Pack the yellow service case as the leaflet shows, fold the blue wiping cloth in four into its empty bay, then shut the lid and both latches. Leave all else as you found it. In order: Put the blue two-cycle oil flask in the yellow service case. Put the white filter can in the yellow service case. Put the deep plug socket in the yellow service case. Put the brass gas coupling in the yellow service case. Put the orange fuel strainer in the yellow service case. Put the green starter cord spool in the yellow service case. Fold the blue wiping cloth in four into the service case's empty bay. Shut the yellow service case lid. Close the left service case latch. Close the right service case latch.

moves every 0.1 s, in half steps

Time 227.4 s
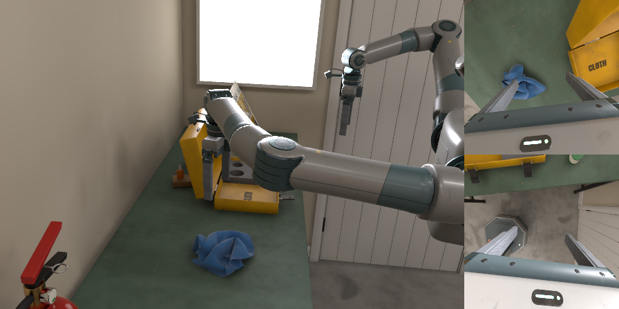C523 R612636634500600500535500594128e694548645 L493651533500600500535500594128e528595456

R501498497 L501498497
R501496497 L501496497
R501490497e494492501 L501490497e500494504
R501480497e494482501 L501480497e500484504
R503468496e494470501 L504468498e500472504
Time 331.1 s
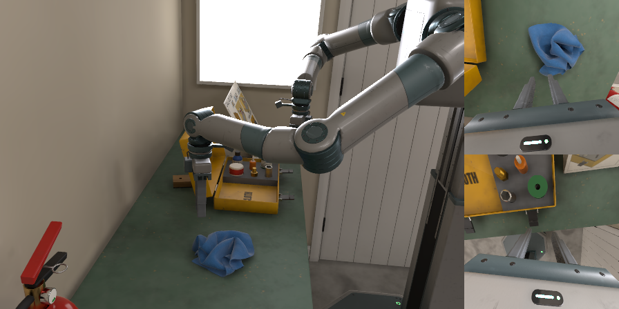C523 R568666636501600500537500593054e600571710 L481664516501600496518496402035e552590471

L506612500500480500500
L506620498501482502500
L506606500501488502500
L508586500
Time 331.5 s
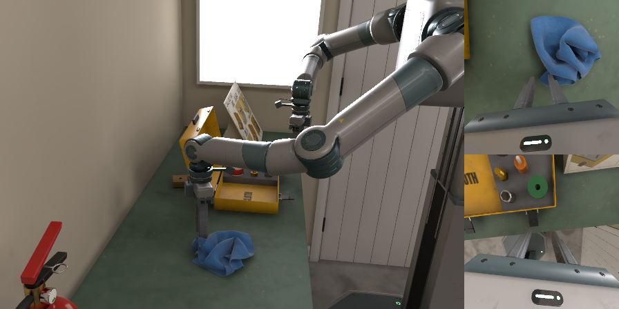C523 R568666636501600500537500593054e600571710 L482682516502600496527496404035e554596477

L508558500
L508538500
L506520500
L502508499501500502493
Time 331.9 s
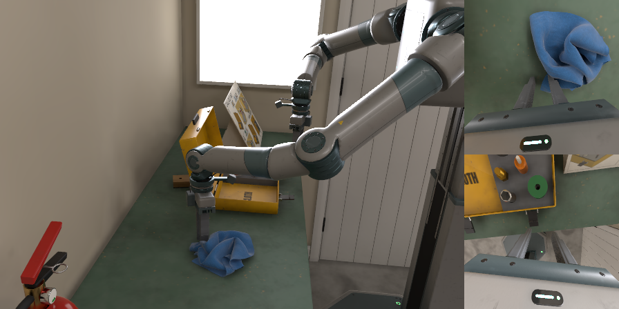C523 R568666636501600500537500593054e600571710 L483688516501600496527496404033e555598480

hold
L500506500500500500488
L499506498
L498506501502500499492
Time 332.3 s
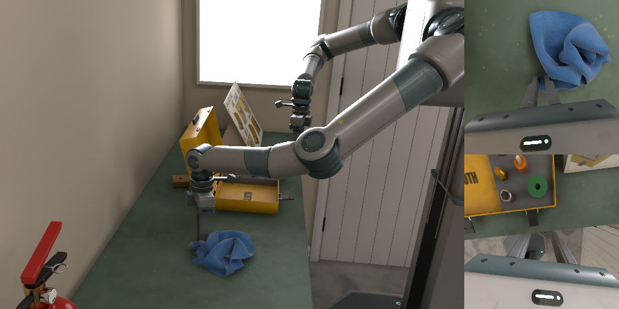C523 R568666636501600500537500593054e600571709 L482688516501600495527495404009e555598481

L498506499502500499492
L498506499502500501495
L498506499
L498508499
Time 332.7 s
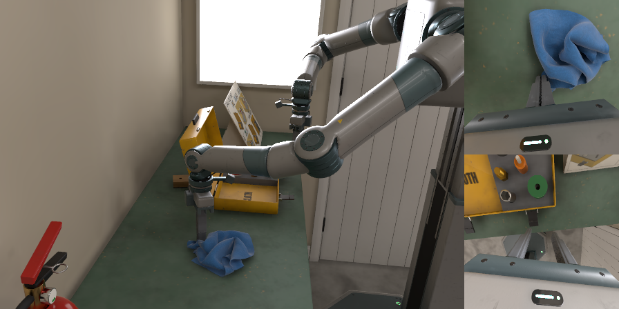C523 R568666636501600500537500593054e600571709 L482688516501600495527495404003e554598481

L497508497
hold
hold
hold
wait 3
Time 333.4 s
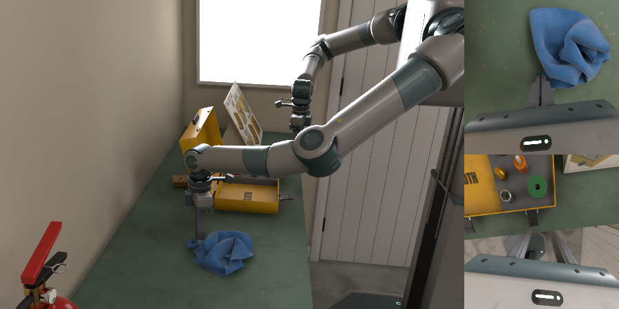C523 R568666636501600500537500593054e600571710 L481688516501600496527495404003e554598482

L502482491
L504454484
L510422481502502499500
L520398480504502499500
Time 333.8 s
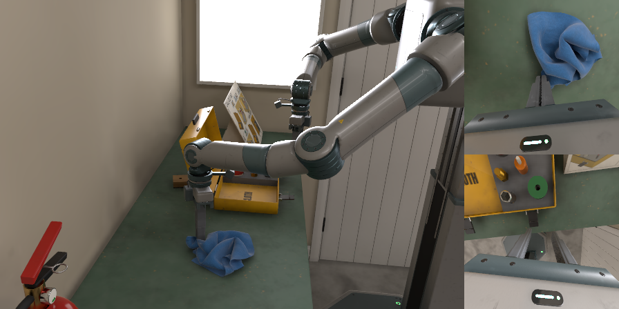C523 R568666636501600500537500593054e600571710 L482681514501600496527496404003e554597477

L533382483506504500500
R500496494500496500500 L544372485506506500500e515478424
R484488463500480500500 L550366487508508500500
R467480428500460500500 L553364488508508498500
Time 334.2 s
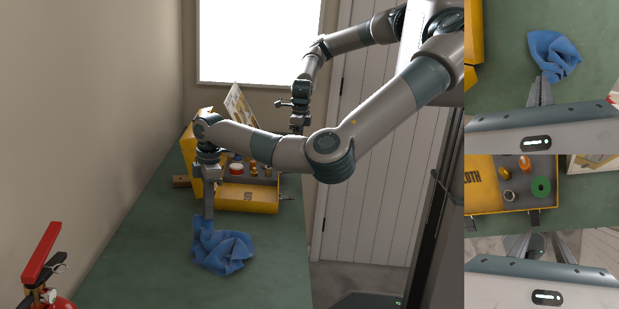C523 R567665634501600500532500595054e599571709 L488661512500600500524500403003e557593464

R450472395501440502500 L552364486508508498500
R443466376501430502500e380498405 L552364486508508498500
R439464369501426502500 L552364486510508497500e503446439
R438462365500424500500 L553362488510508497500e495422433
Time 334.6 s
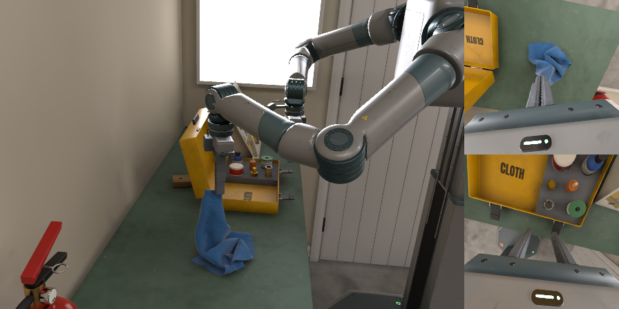C523 R558660614500600500495500600054e582571696 L496639510500600504520504402003e559587453

R438462365500424500500 L553362490510508497500e492404430
R439464367499424502500 L555362490508508498500e491394432
R439470369490424511500 L555362490508508498500e495400439
R437476370478426518500 L555360490508508498500e498398445
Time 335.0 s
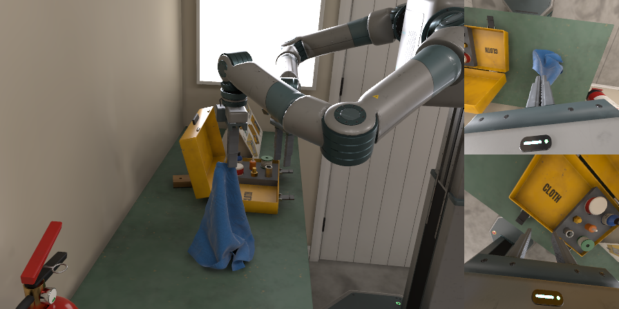C523 R546655590498600496449502586054e563568674 L505615508500600509515509401003e559568439

R436484372464428528500 L556360492510508497500e502406452
R436488374451432535500 L554360492510508497500e504400453
R438490373442432540500 L554360492510508497500e508408459
R441490375438432541500 L554362492510508497500e509400463
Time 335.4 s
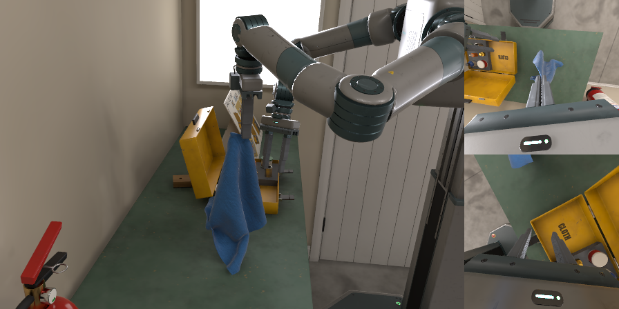C523 R537653572488595470423510563054e563569673 L512596506501599513511513401003e560556433

R441490375436432539500 L552364493508508500500e510408468
R444488378438434539500 L548376494508508500500e509416477
R453488397445444535500 L536410495e508440483
R462488417454456530500e487500474 L522446498e501460489
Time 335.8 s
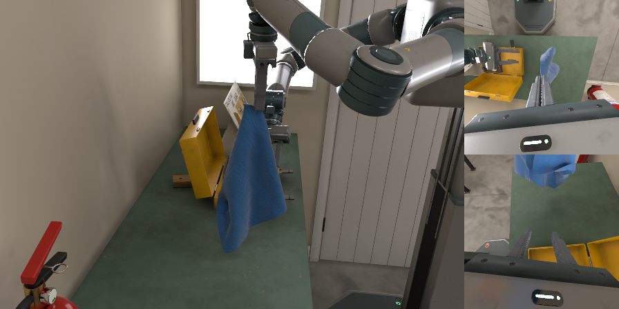C523 R529652553488577437404508528054e564573672 L519578505501599517507517402003e562542427

R469490436463464524500e484498471 Le501478498
R472490447470472520500e489506474 L507488502
R481492468479482514500e495512481
R492494484 L503498503
